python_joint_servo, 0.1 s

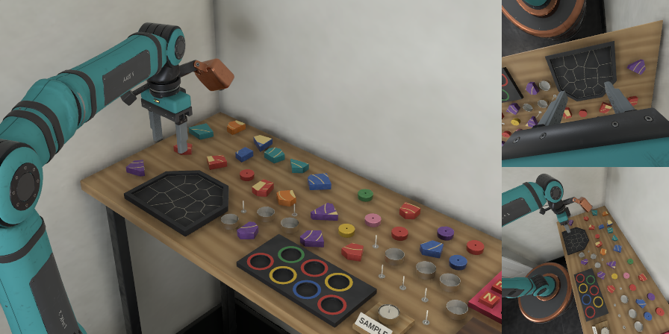R joints -22 -13 110 0 83 23, 488 176 164, 0 0 -100, 1 100 0, 70. Camera -423 -929 992, 61 58 -54, 67 -74 -3
arm.servo_j([-0.390, -0.226, 1.918, 0.002, 1.450, 0.403])
arm.gripper.move(0.070)

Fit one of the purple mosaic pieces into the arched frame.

arm.servo_j([-0.305, -0.242, 1.957, 0.002, 1.428, 0.472])
arm.gripper.move(0.051)
